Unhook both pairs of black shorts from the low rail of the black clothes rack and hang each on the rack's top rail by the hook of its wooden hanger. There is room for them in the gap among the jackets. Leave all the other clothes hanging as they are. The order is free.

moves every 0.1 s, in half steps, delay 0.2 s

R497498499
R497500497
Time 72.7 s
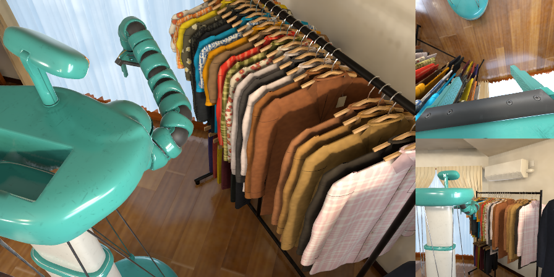C548 R412757568500600500405500531111e440699522

R497508497e499510503
R497518499e499518503
R497526499e501528502
R497532499e498532501
R495542498e498540501
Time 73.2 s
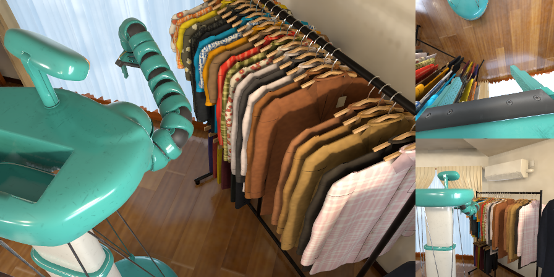C548 R412759568500600500405500531111e440701522

R497550499e498548501
R497550499e500550500
R497548499e500548500
R497546497e500548500
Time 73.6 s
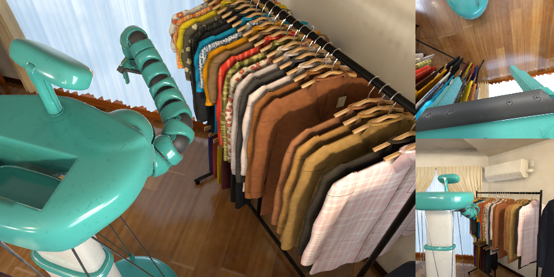C548 R412768568500600500405500531111e439709521

R497546497e500548500
R497546499e499548503
R497544499e499546503
R497544499e499546503
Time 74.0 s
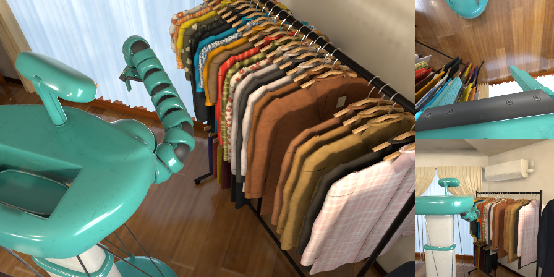C548 R412778568500600500405500531111e440719521

R497544499e498546501
R497546499e498546501
R497546499e498548501
R497546499e499548503
